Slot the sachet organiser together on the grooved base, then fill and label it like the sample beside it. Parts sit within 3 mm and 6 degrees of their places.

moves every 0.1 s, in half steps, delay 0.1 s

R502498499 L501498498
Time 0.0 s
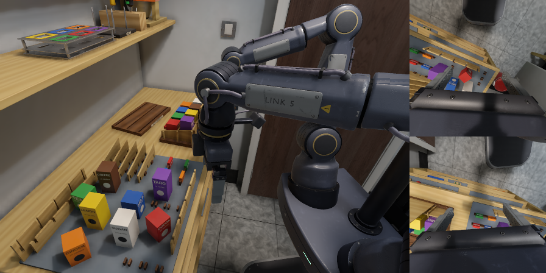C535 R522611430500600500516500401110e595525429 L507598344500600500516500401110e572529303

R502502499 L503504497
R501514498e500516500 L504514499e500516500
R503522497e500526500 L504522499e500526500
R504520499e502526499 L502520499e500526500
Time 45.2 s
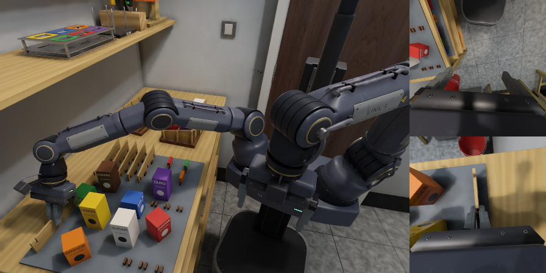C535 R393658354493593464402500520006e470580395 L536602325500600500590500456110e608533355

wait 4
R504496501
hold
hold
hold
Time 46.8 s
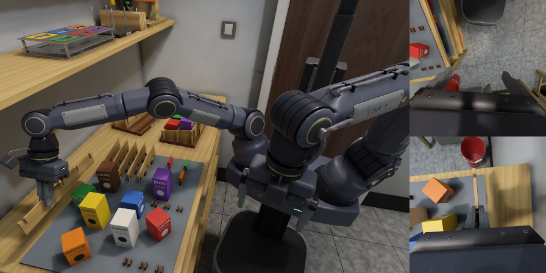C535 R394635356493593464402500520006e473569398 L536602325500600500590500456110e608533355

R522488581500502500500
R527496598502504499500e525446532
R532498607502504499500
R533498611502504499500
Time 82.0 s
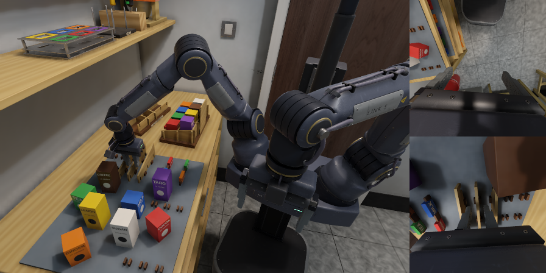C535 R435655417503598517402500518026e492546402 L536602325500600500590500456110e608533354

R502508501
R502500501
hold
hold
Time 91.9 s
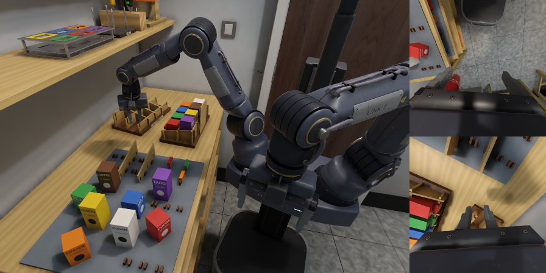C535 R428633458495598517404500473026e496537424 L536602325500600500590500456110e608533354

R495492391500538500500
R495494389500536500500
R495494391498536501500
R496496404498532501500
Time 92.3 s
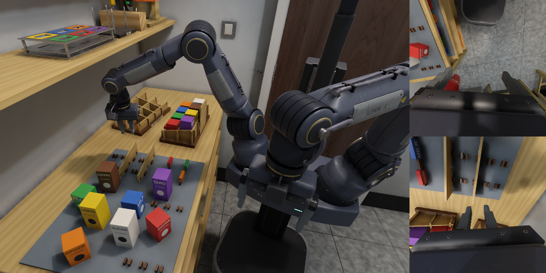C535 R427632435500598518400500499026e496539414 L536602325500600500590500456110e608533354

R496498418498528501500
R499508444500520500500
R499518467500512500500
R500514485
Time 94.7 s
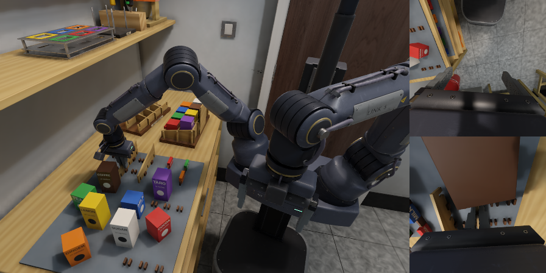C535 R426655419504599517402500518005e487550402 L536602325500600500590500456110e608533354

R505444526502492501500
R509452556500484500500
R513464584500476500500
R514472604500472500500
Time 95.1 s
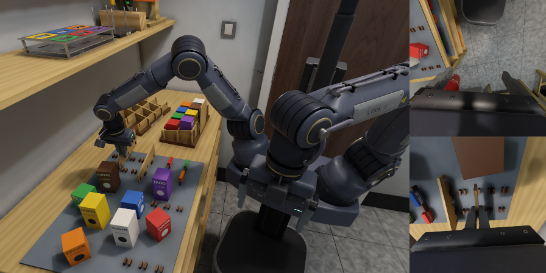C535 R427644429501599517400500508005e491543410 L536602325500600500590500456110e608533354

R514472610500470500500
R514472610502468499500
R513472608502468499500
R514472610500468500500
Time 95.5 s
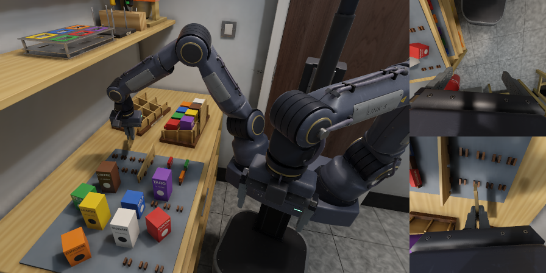C535 R429639452497598517401500485005e494539422 L536602325500600500590500456110e608533354

R515472608500468500500
R514472610500468500500
R513474608500468500500
R513482608502468499500
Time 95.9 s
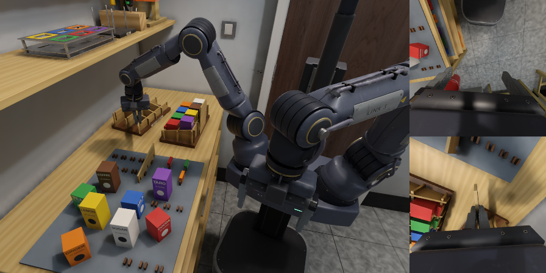C535 R431634472494599516406500466005e495538432 L536602325500600500590500456110e608533354

R515488608502468501500
R516494610501468502500
R516496612500466500500
R515496614500466500500
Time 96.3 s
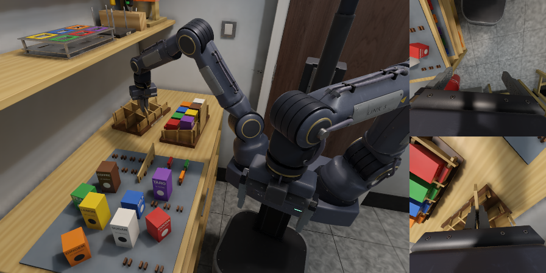C535 R433633494490599514416500445005e491541440 L536602325500600500590500456110e608533354

R515496614500466500500
R514496612501466502500
R516496610502468501500
R517496614502468499500
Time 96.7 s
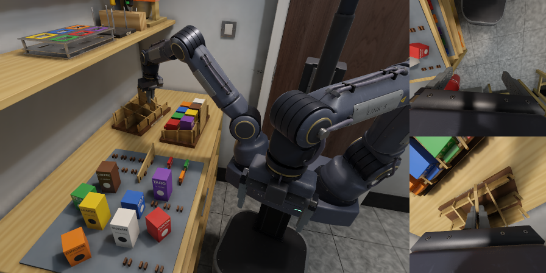C535 R436632517487599511432500427005e485549452 L536602325500600500590500456110e608533354

R516496610500468500500
R515496608501468502500
R516496610501468502500
R513500594500472500500
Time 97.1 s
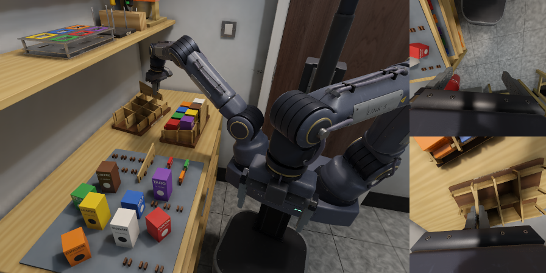C535 R438632540485599508451500413005e483562470 L536602325500600500590500456110e608533354

R510506576502478499500
R507516548502486501500
R504522524501492502500
R502516506
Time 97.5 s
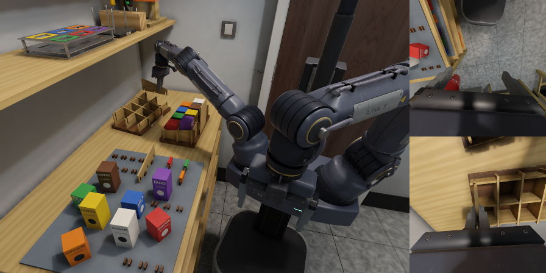C535 R440634554484599506463500407005e485572481 L536602325500600500590500456110e608533354

R501506502
hold
R502498499
hold
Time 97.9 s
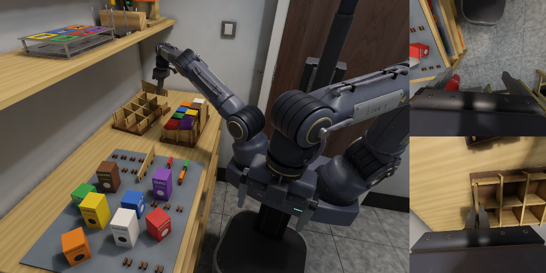C535 R440636554484599506464500407005e485573481 L536602325500600500590500456110e608533354

hold
hold
R503498497
hold
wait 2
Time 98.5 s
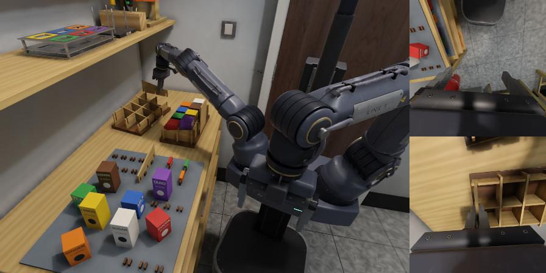C535 R440636554484599506464500407005e485572481 L536602325500600500590500456110e608533354

hold
hold
Re510496508
hold
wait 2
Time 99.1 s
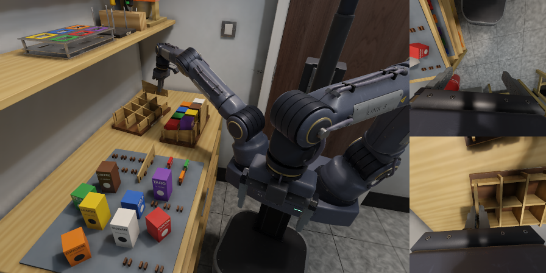C535 R440636554484599506464500407005e486571482 L536602325500600500590500456110e608533354

R500498500
hold
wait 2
R502502499
R502506499
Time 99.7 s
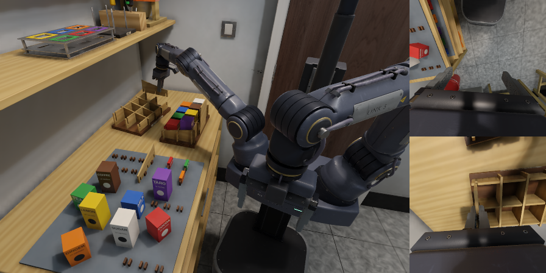C535 R440636554484599506464500407005e486571482 L536602325500600500590500456110e608533354

R500508500
R502508499
R502510499
R501510498
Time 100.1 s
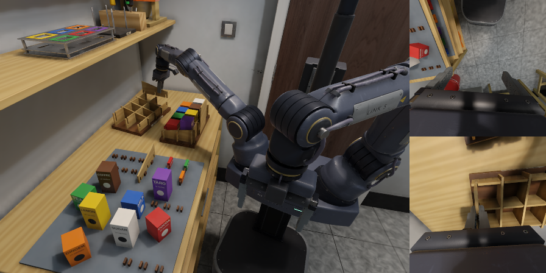C535 R440639554484599506464500407005e486572482 L536602325500600500590500456110e608533354

R501510498
R502510499
R502510501
R502510499
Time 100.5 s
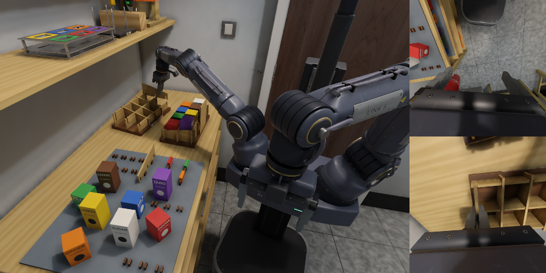C535 R439641554484599506464500407005e485573482 L536602325500600500590500456110e608533354

R502510499
R502510499
R502510499
R502510499
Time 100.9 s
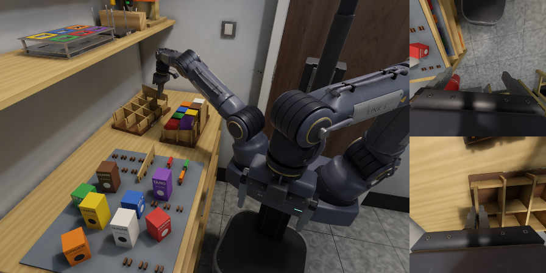C535 R439643554484599506464500407005e485573482 L536602325500600500590500456110e608533354

R502510499
R504508499
R502508499
R502508499
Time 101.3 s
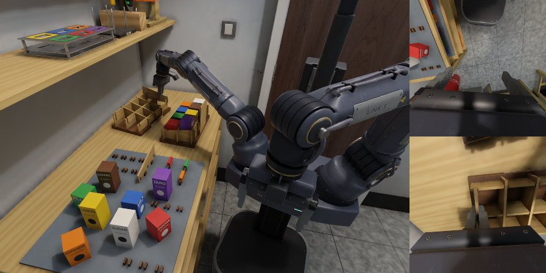C535 R440646554484599506464500407005e485574482 L536602325500600500590500456110e608533354

R502510501
R502510501
R502510499
R502508499
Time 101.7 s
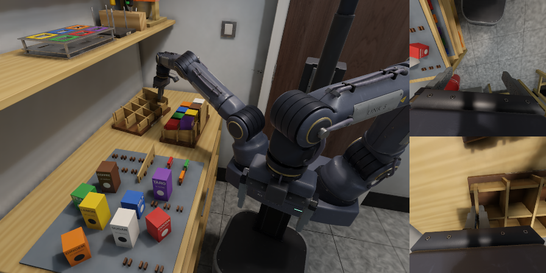C535 R439648554484598506464500407005e484575482 L536602325500600500590500456110e608533354

R504510499
R504510499
R502510499
R502510499
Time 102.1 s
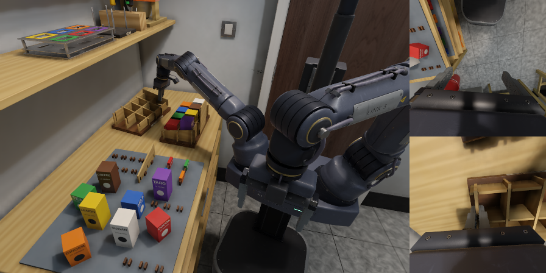C535 R440651554484599506464500407005e484576482 L536602325500600500590500456110e608533354

R502510499
R502510499
R502510499
R502510499
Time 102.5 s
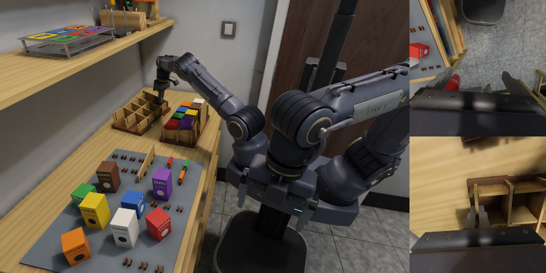C535 R440653554484599506464500407005e484577483 L536602325500600500590500456110e608533354

R502508499
R502508499
hold
hold
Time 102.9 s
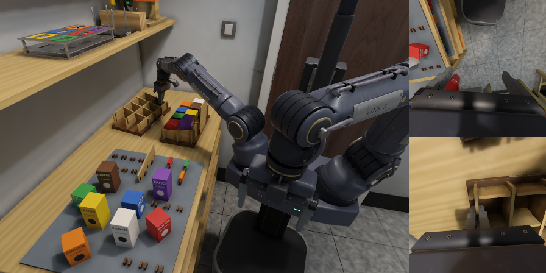C535 R440655554484599506464500407005e484577483 L536602325500600500590500456110e608533354

R502500499500500500513
hold
hold
hold
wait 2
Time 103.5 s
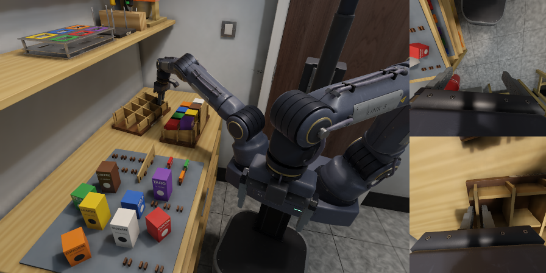C535 R440655554484599506464500407018e484577483 L536602325500600500590500456110e608533354

R502494499
R502474499
R502448501
R502426499
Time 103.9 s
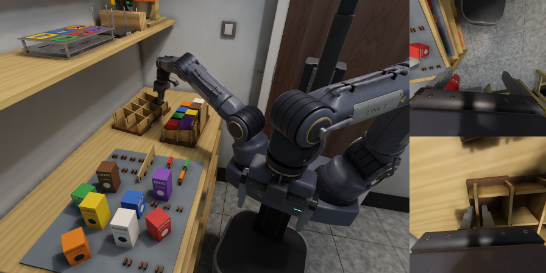C535 R439650554484599506464500407018e484575482 L536602325500600500590500456110e608533354

R501422496500502500508
R494436479501506502500
R488460458501512502500
R480482429501520502500
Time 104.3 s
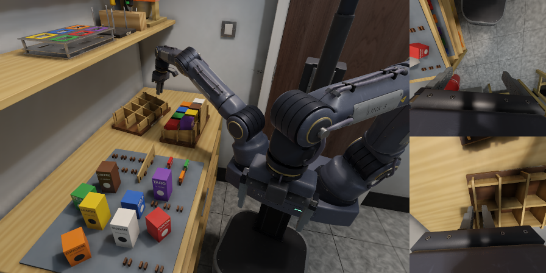C535 R438637548483598508458500409026e485568477 L536602325500600500590500456110e608533354

R475494407501526502500
R473498395501530504500
R477498392503530503500
R481500391503530503500
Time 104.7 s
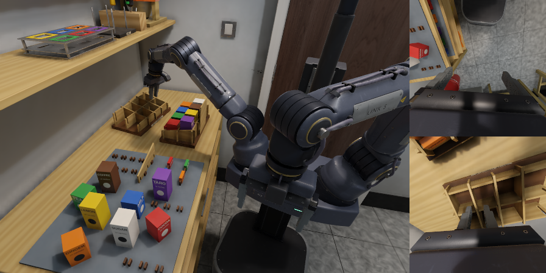C535 R433637529483598512442500418026e484555460 L536602325500600500590500456110e608533354

R483500393501530504500
R485500392501532502500
R489500391502532501500
R493500392502532501500
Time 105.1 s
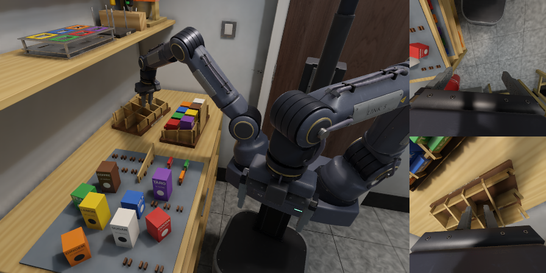C535 R429637507485597518425500433026e487546445 L536602325500600500590500456110e608533354

R497500391503532503500
R499500390503530503500
R502500387503530503500
R507498388502532501500
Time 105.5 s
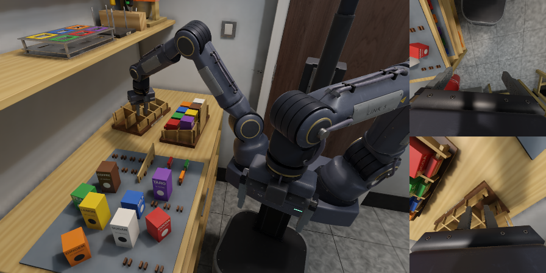C535 R429638484487596523413500451026e493539435 L536602325500600500590500456110e608533354

R512498391502532501500
R513500389502532501500
R517500388502532501500
R522500390502532501500
